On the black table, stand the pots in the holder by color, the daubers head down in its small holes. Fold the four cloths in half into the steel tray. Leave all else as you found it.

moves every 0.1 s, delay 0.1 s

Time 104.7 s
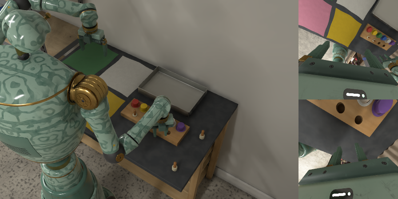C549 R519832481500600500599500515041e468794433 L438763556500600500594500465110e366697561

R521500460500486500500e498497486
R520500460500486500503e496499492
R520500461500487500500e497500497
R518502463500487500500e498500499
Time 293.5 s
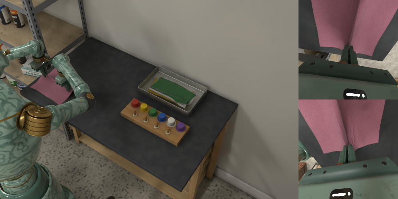C549 R388850575500600501558499581004e426808515 L347850605500600500442500419003e279804582

hold
hold
R500496499 L500495499
R500491500 L500491499
R501486500499500500500 L499486500
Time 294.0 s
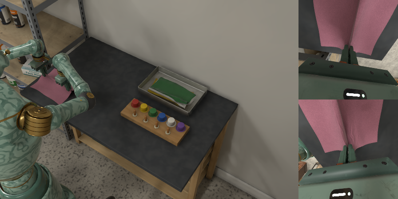C549 R388848575500600500558500581004e427807515 L347849605500600500442500419003e279804582

R501483500 L499483500
R500479500 L500479500
R500476499 L500476499
R500472499 L499471499
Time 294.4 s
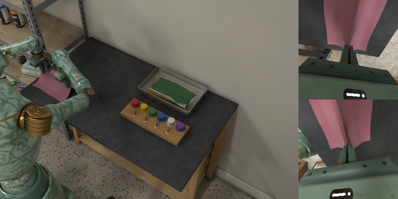C549 R388842575500600500558500581004e428802517 L347843605500600500442500419003e279799584

R501469500 L499468499
R501467501e503477506 L499467499
R501467500 L501467499499499501500
R502468499 L502468499
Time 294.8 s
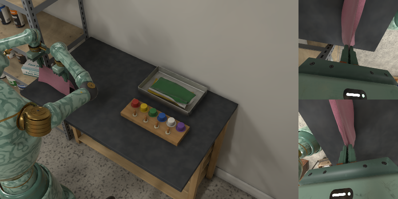C549 R389829575500600500558500581004e430792520 L347830605500600500442501419003e278791586

R505469499500499500500 L505468498e507479505
R511472501502497499500 L508471496502498499500
R517475501503495498500 L512475493504495498500
R521480501504494497500 L515480491505494497500
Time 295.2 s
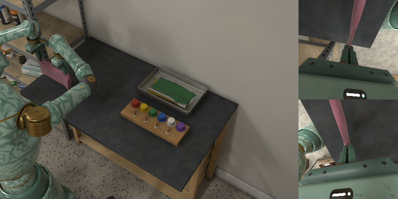C549 R391817576500600501557499582004e433783521 L349817604500600501443501418003e281782588

R522486500505494497500 L517485491505494497500
R521490501505495497500e513494491 L516490492505495497500
R519492501504495497500 L514492493504495498500
R515493500503496498500 L511494494503496498500
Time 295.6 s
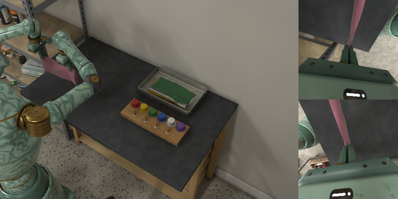C549 R400810576504600508549491587004e438779517 L355811601504600508451509413003e284777589

R511495500502497498500 L508495496502497498500
R506497500 L505497498
L502499499501499500500
hold
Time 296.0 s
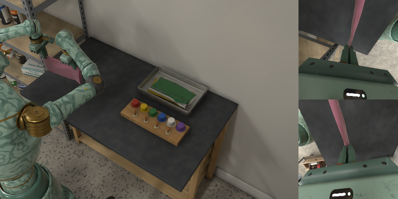C549 R405808576506599511545487588004e441778515 L359809599506599512455513412003e287775589

hold
R500500499501500500500 L499499499
hold
hold
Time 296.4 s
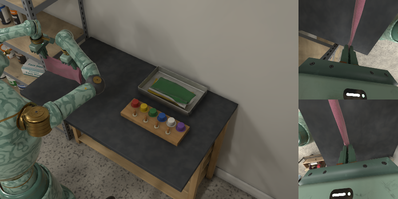C549 R405808576506599512545487588004e441778515 L359809599506599512455514412003e287775589

R500499500
hold
hold
hold
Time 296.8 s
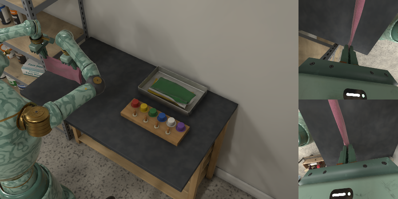C549 R405808576506599512545486588004e441779515 L359809599506599512455514412003e287775589

B501499500
B503498499
B505496497
B507494496
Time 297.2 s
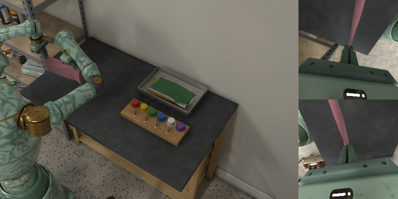C549 R405808576506599512545486588004e442779515 L360809599506599512455514412003e288775589

B509492495
B510490494
B512488493
B514487492
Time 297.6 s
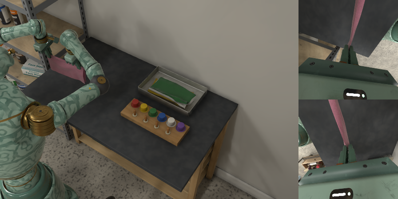C549 R411808577507599512547486587004e447779515 L366809601506599512454514412003e294775591

B516485490
L500500500 B518484490
B519483489
B520482488
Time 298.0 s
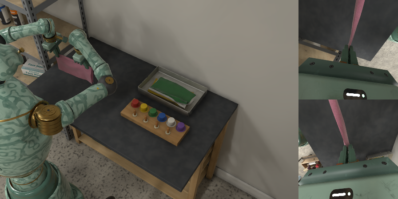C549 R422808578507599512549486586004e456779515 L378809602506599512452514414003e305775595

B521480488
B522479488
B523479487
B524479486
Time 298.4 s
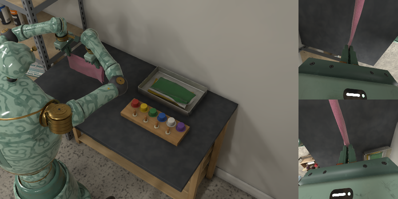C549 R437808578507599512552486584004e469779515 L394809605507599512449514415003e321775600

B524478486
B524477486
B524477486
B525477486
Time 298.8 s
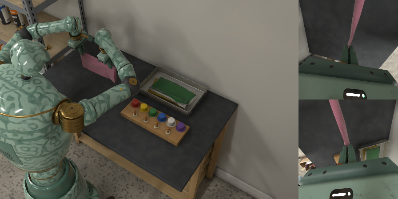C549 R455808579508599511555486582004e484779513 L412809606507599511445514417003e339775605

B525478486
B524478486
B523478487
B523479487
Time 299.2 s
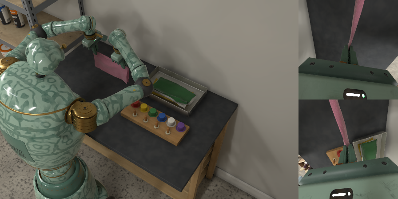C549 R472808578508599511559486580004e499779512 L431809608508599511442513420003e358775609

B522480487
B521481488
B520482489
B518483490
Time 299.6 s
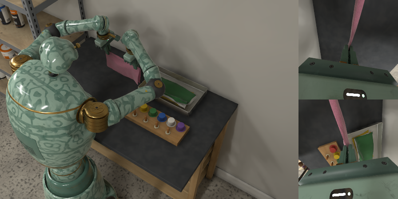C549 R488808577508599511561486578004e512779510 L448809608508599511439513422003e375775612

B517484490
B516486491
B514487492
B512489493
